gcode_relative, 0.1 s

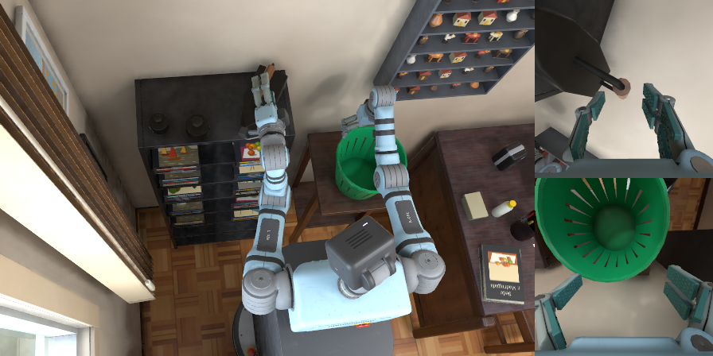R 553 -212 1126, 0 0 -100, 0 100 0, 120. L 557 140 1441, 97 -5 -26, 25 43 86, 60. Camera -128 334 2647, 33 -13 -93, -13 -99 9

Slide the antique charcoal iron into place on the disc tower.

T2 G91 G1 X3.3 Y0.7 Z-2.1 A-1.0 B2.7 C2.4 S60.2
